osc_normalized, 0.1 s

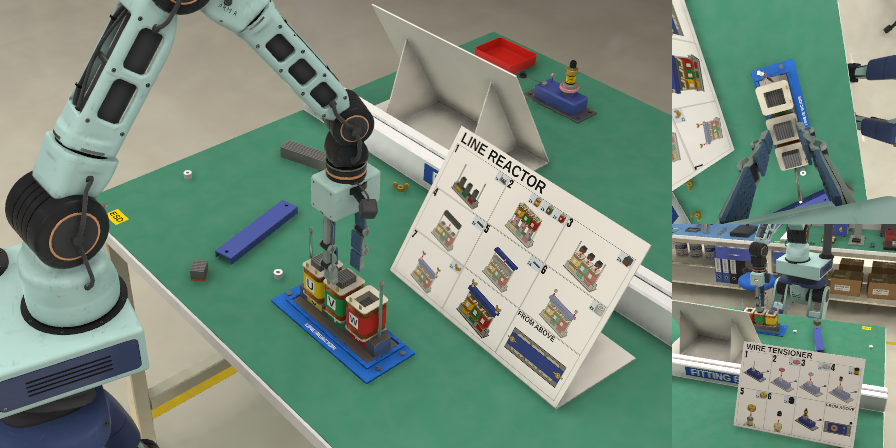R 468 5 140, -1 0 -100, -98 -22 1, 43. Base. Camera -105 -1092 1165, 36 71 -61, 89 -45 0

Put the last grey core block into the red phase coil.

[-0.061, 0.032, 0.114, -0.006, -0.009, 0.042, 0.25, 0.000, 0.000, 0.000]
